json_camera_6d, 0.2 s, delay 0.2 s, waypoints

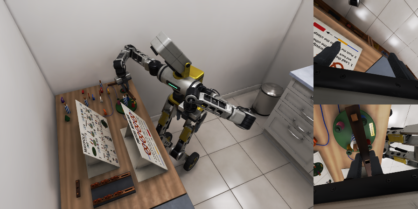R -226 -116 1462, 16 73 66, 82 -47 32, 19. L 165 103 1060, 0 70 72, 72 49 -48, 110. Base. Camera 1147, -1 -70 -72
{"right": {"position": [-0.226, -0.116, 1.462], "rotation": [-0.545, -0.494, 0.678, 0.824, -0.467, 0.322], "gripper": 0.019}, "left": {"position": [0.165, 0.103, 1.060], "rotation": [0.690, -0.521, 0.503, 0.724, 0.492, -0.483], "gripper": 0.110}, "base": [0.000, 0.000, 0.000]}

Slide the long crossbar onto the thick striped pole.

{"right": {"position": [-0.255, -0.105, 1.480], "rotation": [-0.548, -0.494, 0.675, 0.827, -0.439, 0.350], "gripper": 0.000}, "left": {"position": [0.164, 0.103, 1.060], "rotation": [0.690, -0.521, 0.503, 0.724, 0.492, -0.483], "gripper": 0.110}, "base": [0.000, 0.000, 0.000]}
